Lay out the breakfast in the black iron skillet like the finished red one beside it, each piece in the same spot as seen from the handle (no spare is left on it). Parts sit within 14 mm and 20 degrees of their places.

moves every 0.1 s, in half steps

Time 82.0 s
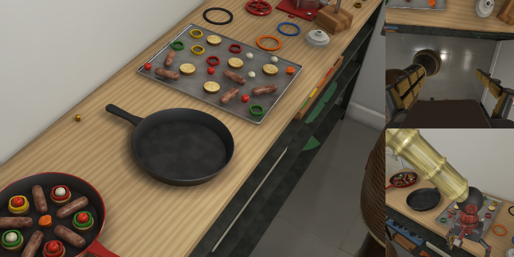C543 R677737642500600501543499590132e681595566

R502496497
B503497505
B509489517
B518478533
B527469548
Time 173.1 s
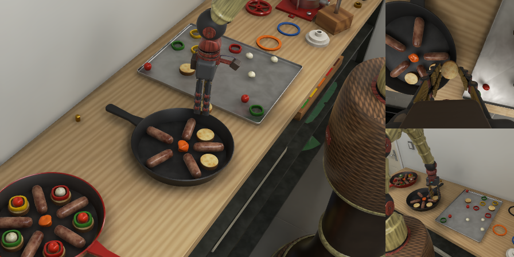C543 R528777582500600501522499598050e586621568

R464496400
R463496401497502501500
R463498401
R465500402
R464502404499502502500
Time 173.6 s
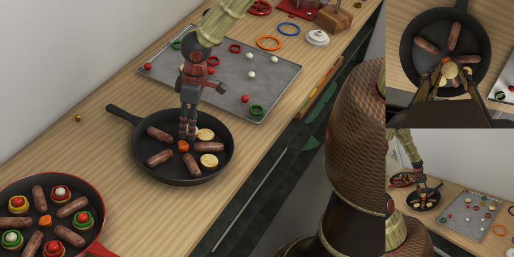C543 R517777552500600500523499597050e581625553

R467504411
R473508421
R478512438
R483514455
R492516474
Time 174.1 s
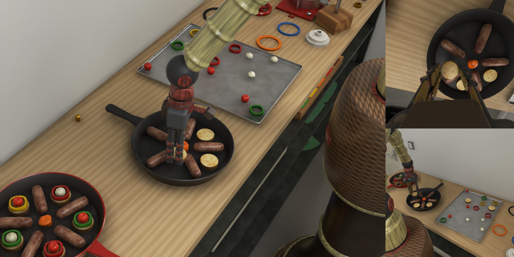C543 R509780532500600501524499597050e577631542

R497512489
R501506498
R502498501500502500500
hold
hold
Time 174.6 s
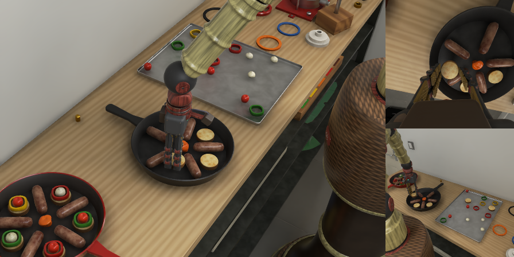C543 R508783530500600501524499597050e576633540

hold
hold
R501496505
hold
R501496505
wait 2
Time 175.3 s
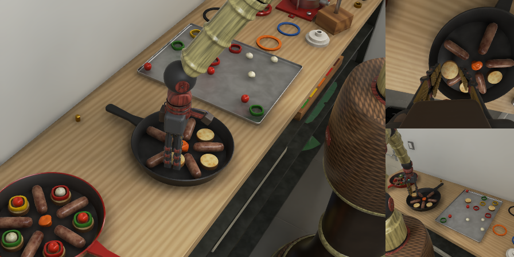C543 R508783531500600501524499597050e576633541

hold
R503502499
R501510498
R501522498
R500528500
R502532501
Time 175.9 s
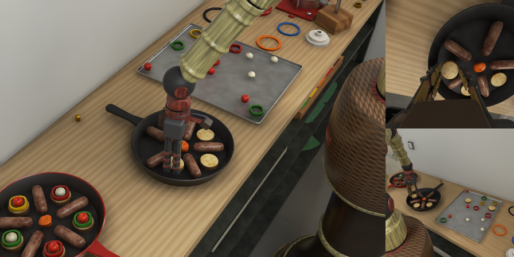C543 R508787530501600501524499597050e574637540

R502526501
R503518502
R503510502499498502508
hold
hold
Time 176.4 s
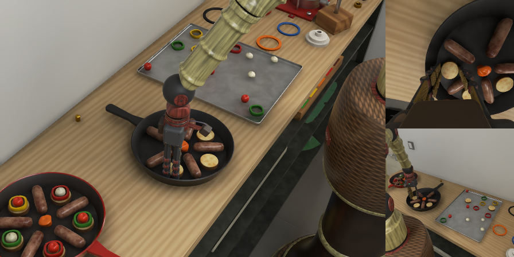C543 R508793530500600500523500597050e572640540

hold
hold
hold
hold
R502486501
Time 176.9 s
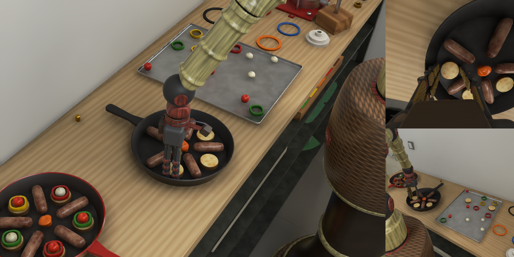C543 R508793530500600500523500597058e572640540

R501474503500502500509
R501454505
R502442515500504500500
R505442547500514500500
R507454579498522499500
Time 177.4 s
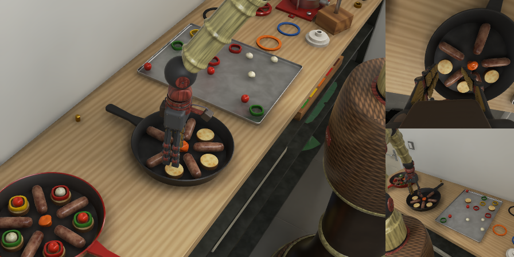C543 R508781537500600500531500595067e576632543

R508470600498526499500
R508482607500528500500
R507490609500528500500
R508494607501528498500
R510496608503528499500
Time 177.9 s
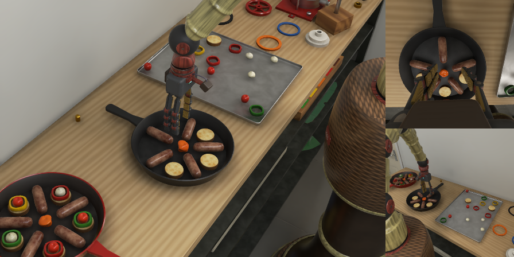C543 R510778565500600499554501584067e578628559

R510496608502528501500
R510496608502528501500
R509496610503528499500
R507496609501528498500
R507498609500528500500
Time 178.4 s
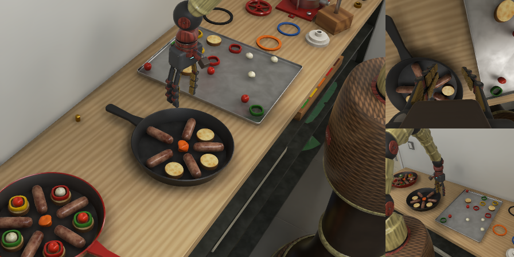C543 R512777592500600499572500569067e580629575

R508498607502528501500
R511498607503528499500
R508496607503528499500
R508498607502528501500
R507498606502528501500
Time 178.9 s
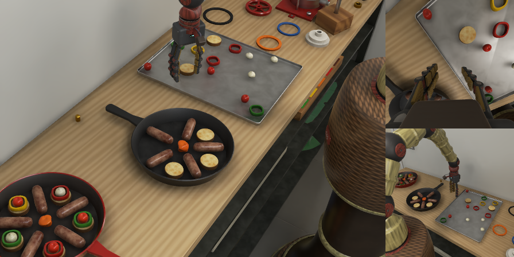C543 R515778624500600499589500545067e582633591

R509502603502528501500
R508506596502526501500
R508510584503522499500
R507516567503518499500
R504518549502514501500
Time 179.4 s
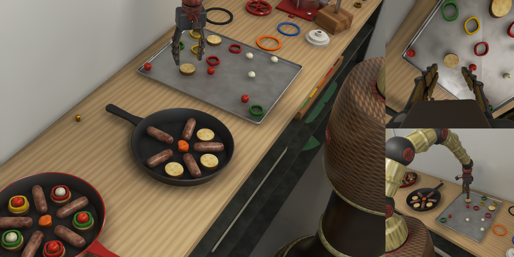C543 R516781648500600499597500525067e583641605

R504518525502510501500
R503512511502508501500
R502506501
hold
R501496498
hold
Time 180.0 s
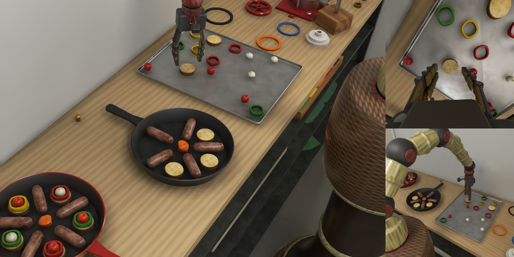C543 R516785650500600500598500521067e582645608

hold
hold
R503496495
R502494492
hold
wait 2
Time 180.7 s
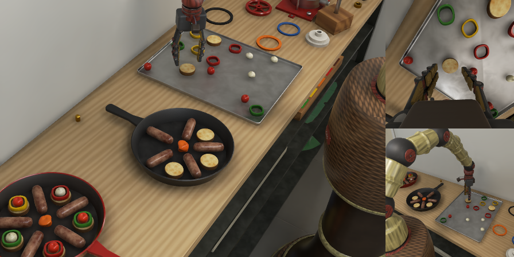C543 R516784650500600500598500521067e582644607

R503506499
R503516499
R504528498
R502532497
R502528497
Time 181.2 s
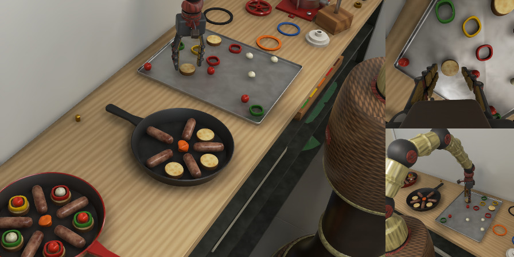C543 R516790650500600500598500521067e581649608

R501514498500500500480
R503504499
R504500498
hold
hold
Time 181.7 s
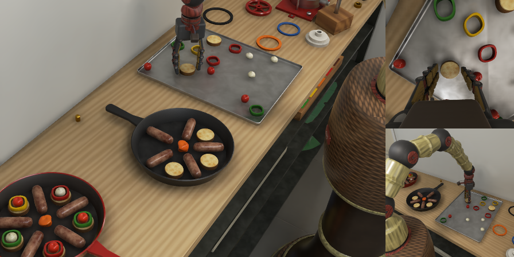C543 R516793650500600500598500521060e580651609

hold
hold
hold
hold
hold
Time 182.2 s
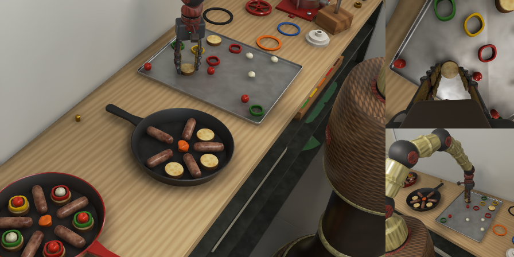C543 R516793650500600500598500521050e580651609

R501486498
R502472497
R501450494
R500438481
R489436452500502500500
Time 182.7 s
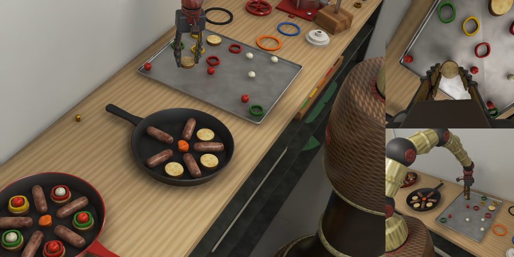C543 R516783647500600500598501521050e582644606

R484448418501504498500
R477464398501504498500
R475478390500504500500
R475488390500504500500
R477492391500504500500
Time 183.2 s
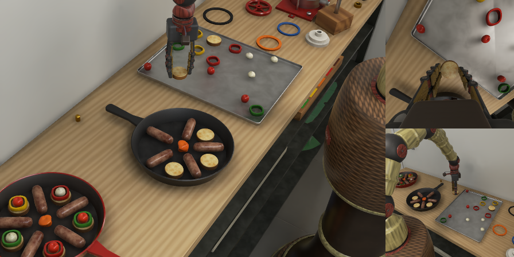C543 R509777623500600501599500517050e580635591

R477496391498504499500
R475496390497504501500
R475496390499504502500
R475496390500504500500
R476496388498504499500
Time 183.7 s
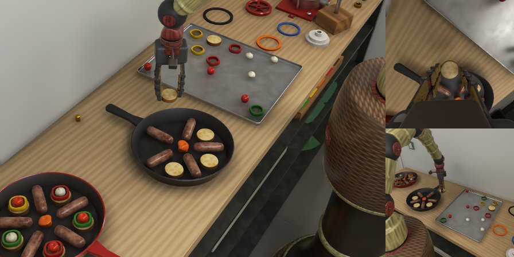C543 R502777593500600501599500513050e575634575

R475496390497504501500
R477498391499504502500
R476500392499504502500
R476504400500504500500
R479508411500504500500
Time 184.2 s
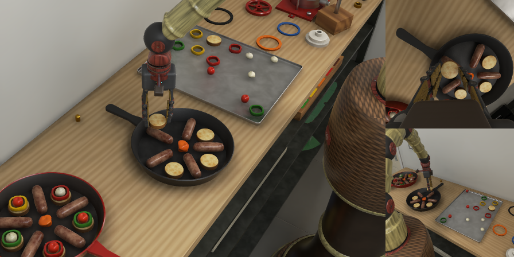C543 R493778561501600501600499509050e571636559

R486514426497504501500
R488514446
R495516469
R499512486
R502506497
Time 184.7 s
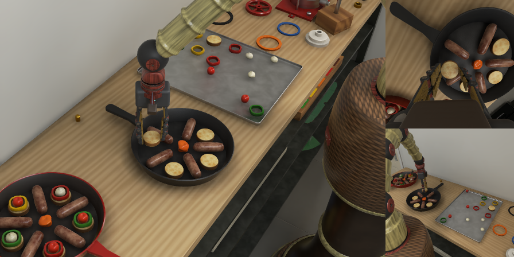C543 R491782550500600500600500508050e568641552

hold
hold
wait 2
R502498504
R503498507
R503496507500502500500
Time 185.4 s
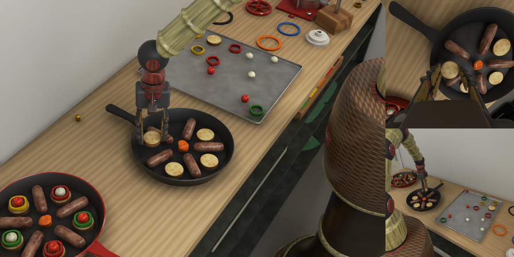C543 R491783551500600500600500508050e568641552

hold
hold
hold
R503502499
R503510499
R500522500
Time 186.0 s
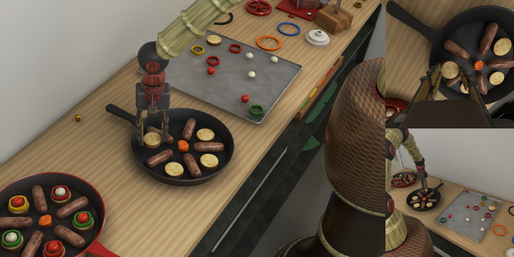C543 R491785551500600500600500507050e568642552

R500528500
R500530500
R502526501
R503518502
R505510503502500501508
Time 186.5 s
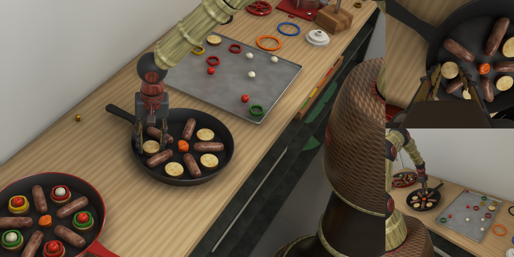C543 R490792550500600500600500507050e565648552

R503502502
hold
hold
hold
hold
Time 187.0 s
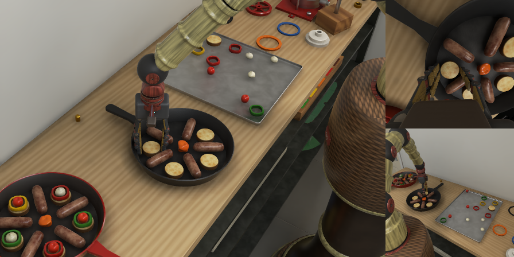C543 R491793550500600501600500507058e565649552

R501494503
R502486501
R503474502499500502509
R504456505
R508442514498502499500
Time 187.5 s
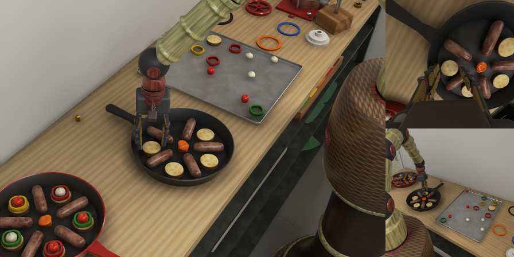C543 R491786551499600500600501507058e567645552

R514442543498506499500
R526454574501510498500
R533470597501512498500
R535480602500512500500
R536490603500512500500
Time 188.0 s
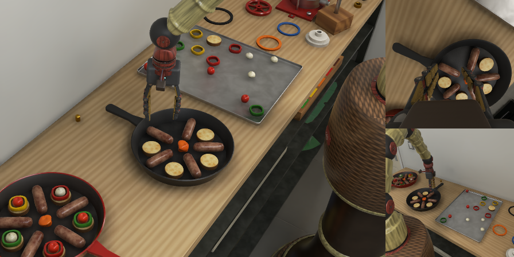C543 R497778570500600500600500498067e573635563

R537494601500512500500
R536496603501512498500
R536496603501512498500
R535496602500512500500
R536498603500514500500
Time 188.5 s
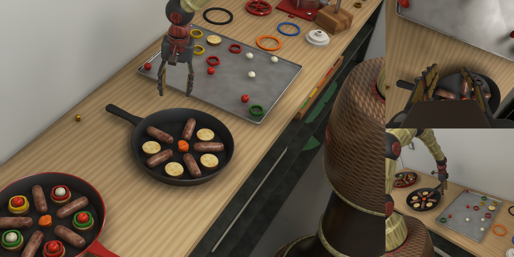C543 R507777600499600499599500486067e577632578

R537498601503514499500
R537498601503512499500
R536496600501512498500
R536496600500512500500
R534498599502512501500
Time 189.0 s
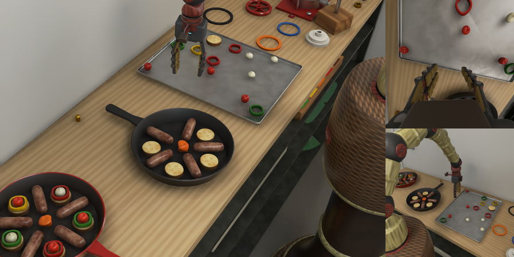C543 R517778628500600499597500474067e583633594

R534496599503512499500
R534494599503514499500
R536496600502514501500
R536496600502512501500
R536496600503512499500
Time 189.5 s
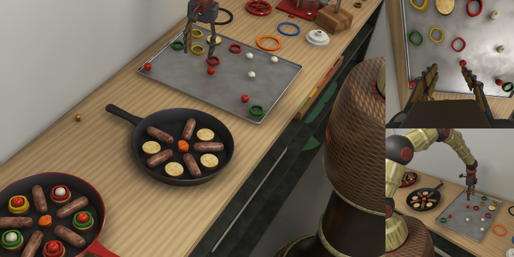C543 R525778653500600500593500464067e588636608

R536498600501512498500
R534496599500512500500
R535498598502512501500
R535502598503512499500
R533506589503512499500
